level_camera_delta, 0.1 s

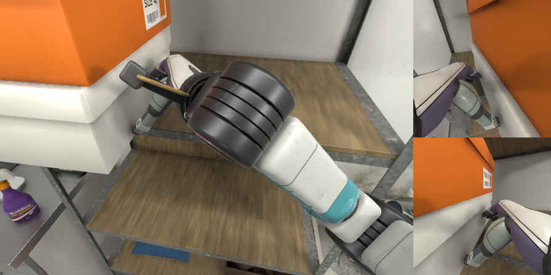R -94 184 338, -67 64 37, 15 -37 91, 93, tips 15 -11 122, 21 98 121, 4 105 123, -13 106 120, -28 101 98. L -306 176 364, 58 82 -3, -12 5 -99, 93, tips 15 11 122, 21 -101 119, 4 -105 123, -12 -106 119, -28 -102 98. Camera 720, 0 62 78, 100 0 0

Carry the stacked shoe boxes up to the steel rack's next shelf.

R519499527501500502490t515506501i509490502m500500499r500500500l500500500 L544499529500505501491t517492501i510513503m500500500r500500500l500500500
